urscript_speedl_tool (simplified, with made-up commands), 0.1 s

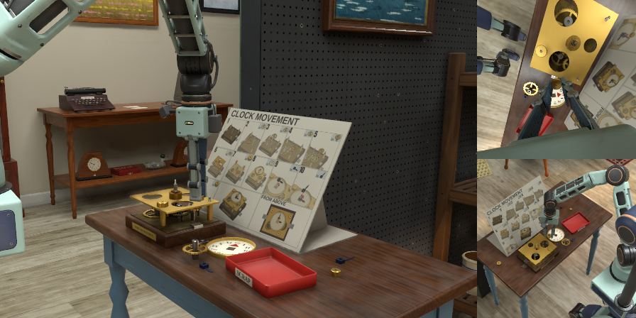R -86 277 1071, 1 100 1, 25 -1 97, 23. Base. Camera 395, 0 19 98, 100 -1 0

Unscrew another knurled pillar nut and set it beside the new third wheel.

speedl(in_tool([-0.022, -0.176, 0.066, -0.06, 0.01, 2.03]), a=5)
rq_move(220)
set_base([0.000, 0.000, 0.00])
